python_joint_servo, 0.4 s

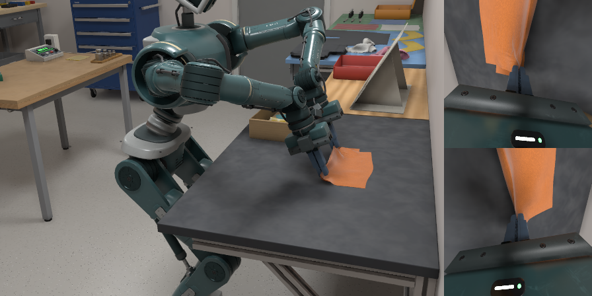R joints 106 48 -118 117 -113 62 166, 486 -195 806, 42 1 -91, 91 0 42, 2. L joints 106 12 -117 102 74 -64 6, 484 7 807, 42 -1 -91, -91 1 -42, 2. Torso joints 268. Base. Camera 690 -1390 1358, -35 86 -37, 93 36 -4
right.servo_j([1.844, 0.834, -2.062, 2.037, -1.976, 1.086, 2.898])
right.gripper.move(0.002)
left.servo_j([1.853, 0.214, -2.036, 1.788, 1.291, -1.122, 0.097])
left.gripper.move(0.002)
torso.move(0.268)
base.move(0.000, 0.000, 0.000)

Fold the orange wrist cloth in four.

right.servo_j([1.833, 0.843, -2.052, 2.052, -1.994, 1.101, 2.906])
right.gripper.move(0.004)
left.servo_j([1.856, 0.214, -2.035, 1.801, 1.293, -1.130, 0.107])
left.gripper.move(0.005)
torso.move(0.266)
